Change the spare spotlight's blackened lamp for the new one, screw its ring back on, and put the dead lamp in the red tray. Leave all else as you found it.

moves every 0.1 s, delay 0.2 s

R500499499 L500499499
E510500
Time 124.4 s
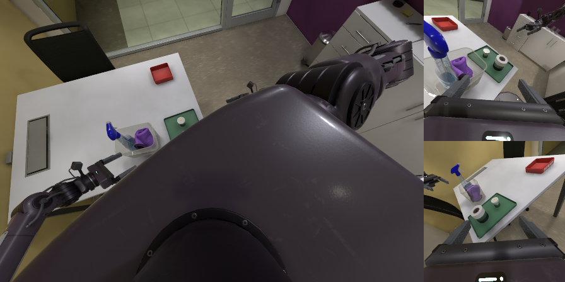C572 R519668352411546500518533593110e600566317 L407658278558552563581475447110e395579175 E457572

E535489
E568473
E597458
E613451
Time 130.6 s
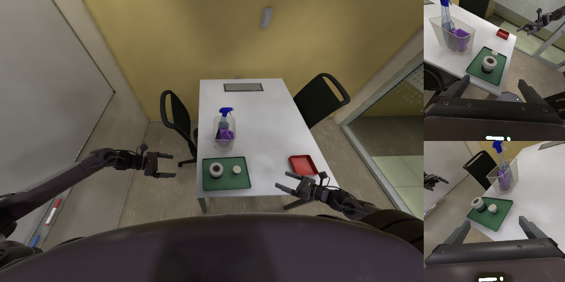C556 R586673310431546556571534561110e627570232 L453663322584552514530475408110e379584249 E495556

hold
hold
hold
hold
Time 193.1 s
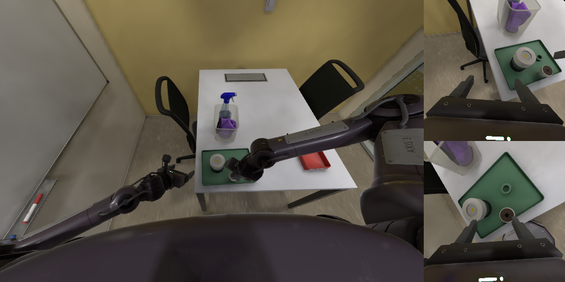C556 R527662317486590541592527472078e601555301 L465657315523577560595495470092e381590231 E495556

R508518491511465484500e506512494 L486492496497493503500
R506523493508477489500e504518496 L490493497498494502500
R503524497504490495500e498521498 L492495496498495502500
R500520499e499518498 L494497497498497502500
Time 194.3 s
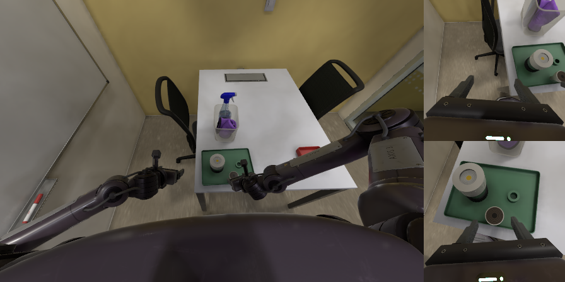C556 R531676313483586548594500533074e602564299 L455651313508582557599500487092e380588231 E495556

R501500500
R499506503e500507498
R498514507e499514497
R497518509e500518495
R496517510e499518495
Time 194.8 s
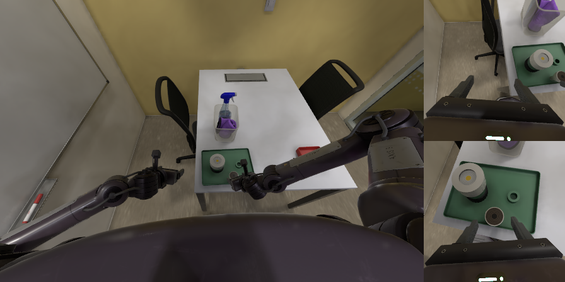C556 R530678314483586548594500533074e602567298 L455651313508582557599500487092e380588231 E495556

R498514507e499514496
R498509504e499510497
R499504502e500506497
Re500502499
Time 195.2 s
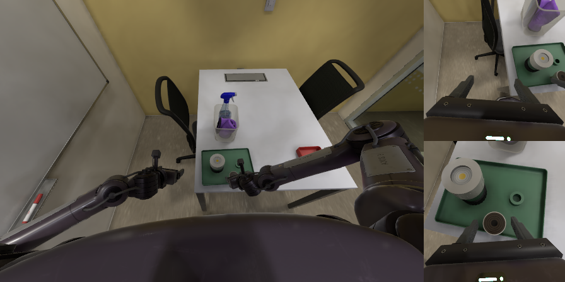C556 R529685318484586548594500533074e601573296 L455651313508582557599500487092e380588230 E495556

hold
R500499499501500500460
R500500499501500500460
R500500499500500500460
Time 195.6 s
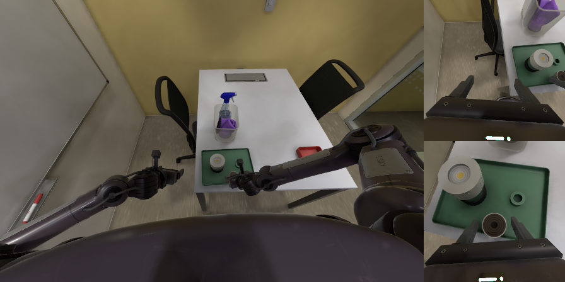C556 R529686319483586548594500533074e601574296 L455651313508582557599500487092e380588231 E495556

hold
hold
R500499499500500501471
hold
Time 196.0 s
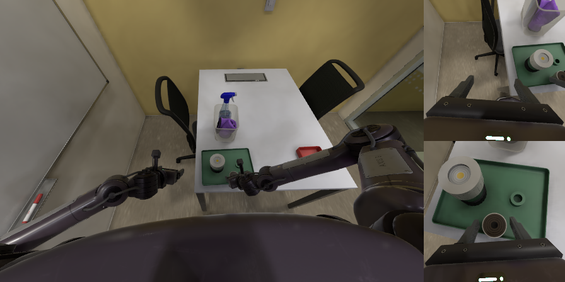C556 R529686319484586548594499533054e601574296 L455651313508582557599500487092e380588230 E495556

hold
hold
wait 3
R501486499e511498491
R503472499e523495481
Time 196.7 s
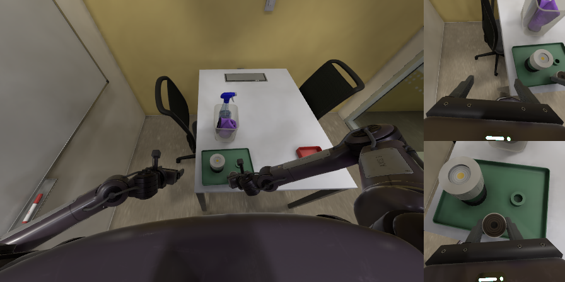C556 R529686319483586548594500533048e601574296 L455651313508582557599500487092e380588230 E495556

R510467501500502500500e527491477
R518469504499504500500e523487479
R530478507498507500500
R540487510498510500500
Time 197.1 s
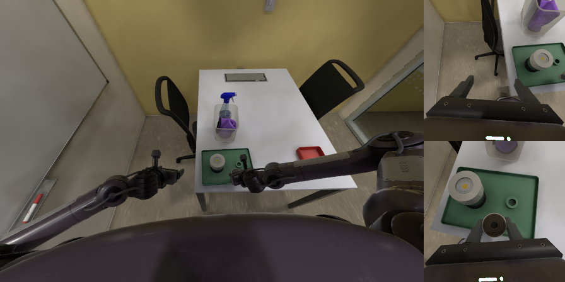C556 R532675319484586548595500531048e610572289 L455651313508582557599500487092e380588231 E495556

R547494512498512500500
R551499512497512500500
R552500512498513499500
R552499512498513499500
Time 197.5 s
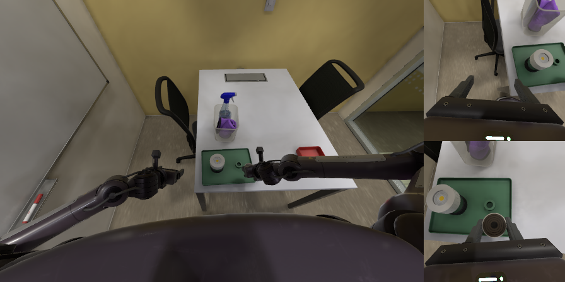C556 R550670324491588547599501516048e620565278 L455651313508582557599500487092e380588230 E495556

R552499512499513499500
R552500512499513499500
R551500511499513499500
R551499512500513499500
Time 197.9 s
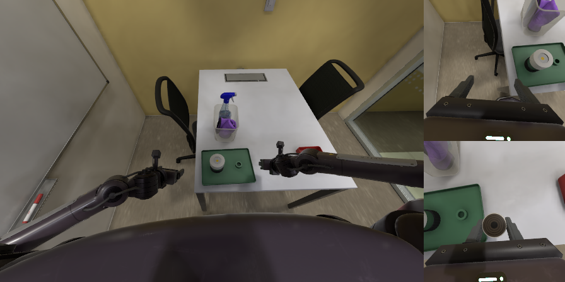C556 R576670331503589545600500494048e626559267 L455651313508582557599500487092e380588231 E495556

R552499512500513499500
R552499512500513499500
R551499512501513499500
R551499512501513499500e501496500
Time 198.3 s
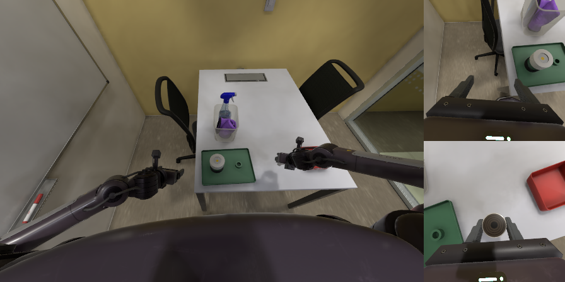C556 R599670337512589543597499474048e628557262 L455651313508582557599500487092e379588231 E495556

R552499512501513499500e500496503
R551498512502513499500
R551499511502513499500
R550498512502512499500
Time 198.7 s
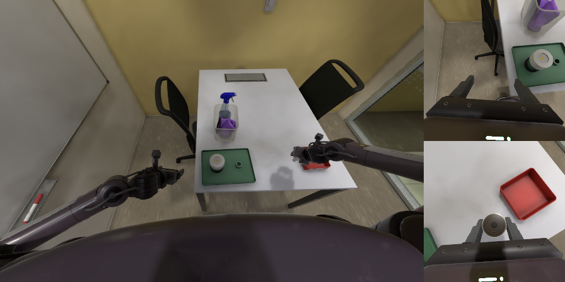C556 R619670342520589542591499458048e628556261 L455651313508582557599500487092e379588231 E495556

R549499511502512498500
R545500511502511498500
R538502509502509499500
R529503506502507499500
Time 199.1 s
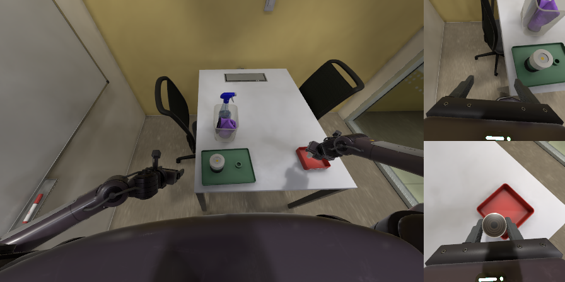C556 R644671348530587539580499440048e627558265 L455651313508582557599500487092e379588231 E495556

R517504503502505499500
R508505500
R502503500
hold
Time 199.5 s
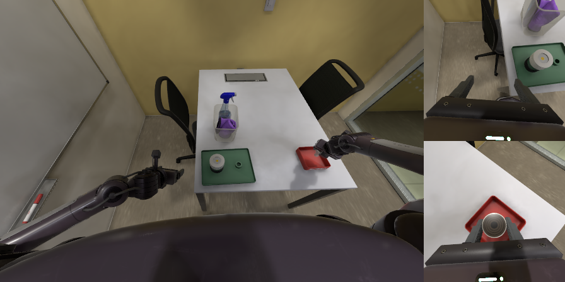C556 R653673350534586538575500434048e625560268 L455651313508582557599500487092e379588230 E495556

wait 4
R498498498
hold
hold
hold
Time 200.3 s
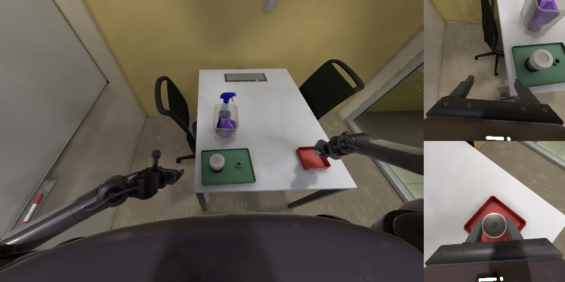C556 R653674350534586538575500434048e625561269 L455651313508582557599500487092e379588230 E495556

R499511500
R499523501
R499524501
R499519500e490511515
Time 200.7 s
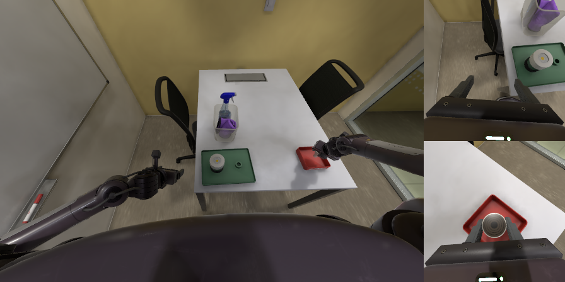C556 R653679351534586538575500434048e623564272 L455651313508582557599500487092e379588231 E495556

R499513499
R499508499
hold
R499500499
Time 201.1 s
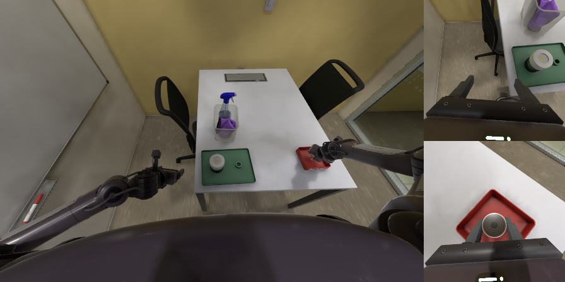C556 R653686351534586539575500434048e620567275 L455651313508582557599500487092e379588230 E495556

hold
hold
R499499499500500500522
hold
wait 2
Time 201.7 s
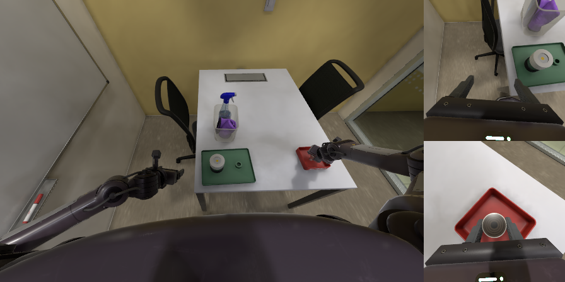C556 R653686351534586539575500434048e620568276 L455651313508582557599500487092e379588230 E495556

hold
hold
R499496498
R494485493
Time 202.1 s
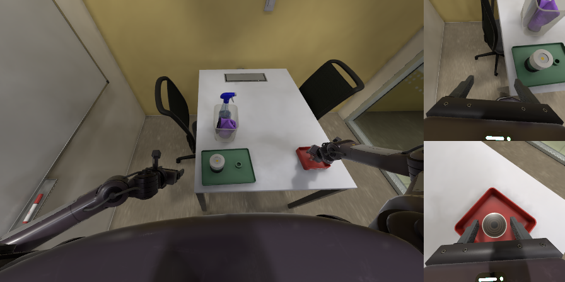C556 R652686351534586538575500434070e620568276 L455651313508582557599500487092e379588230 E495556

R489471487
R484460481
R482455479
R483458481
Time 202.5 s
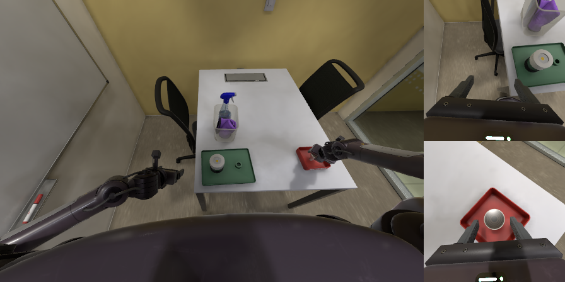C556 R648676345534586539575500434070e626560266 L455651313508582557599500487092e379588230 E495556

R485464484
R489474489
R493484493
R497493496
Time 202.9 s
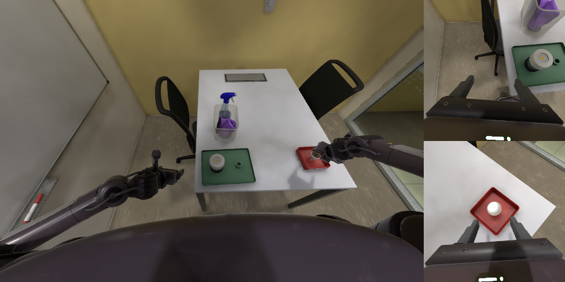C556 R642660339534586539575500434070e630553253 L455651313508582557599500487092e379588231 E495556

R499497498
hold
hold
hold
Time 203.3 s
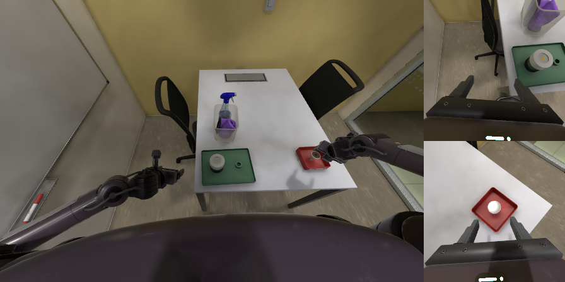C556 R642658338534586539575500434070e630553251 L455651313508582557599500487092e379588231 E495556

hold
hold
hold
hold
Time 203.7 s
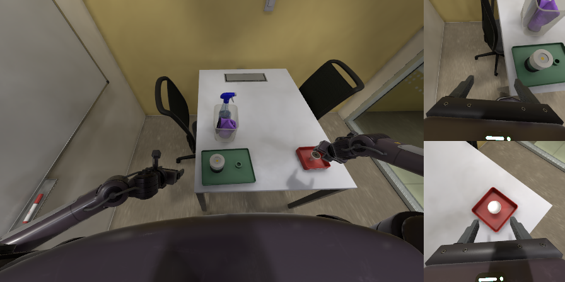C556 R642658338534586539575500434070e630553251 L455651313508582557599500487092e379588231 E495556

hold
hold
hold
hold
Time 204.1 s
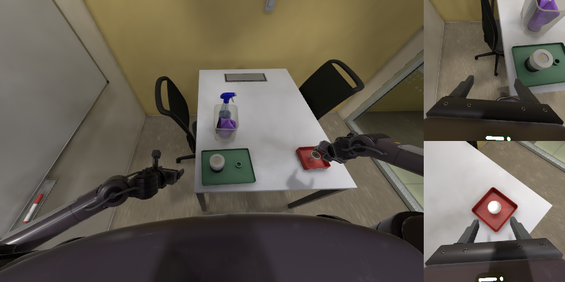C556 R642658338534586538575500434070e630553251 L455651313508582557599500487092e379588231 E495556

done
